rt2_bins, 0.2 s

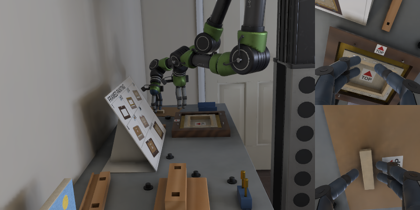R 492 -405 26, 0 0 -100, -21 -98 1, 31, tips 0 -24 145, 12 24 147, -12 24 146. L 350 -124 120, 0 0 -100, 22 -98 0, 24, tips 0 21 145, 12 -20 147, -12 -20 146. Base. Camera 305 1280 476, 10 -96 -24, -99 -9 -6

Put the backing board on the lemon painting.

0 128 128 125 128 128 128 236 128 134 128 128 122 128 128 122 128 128 128 128 128 128 128 205 128 128 128 128 128 128 128 128 128 128 128 128
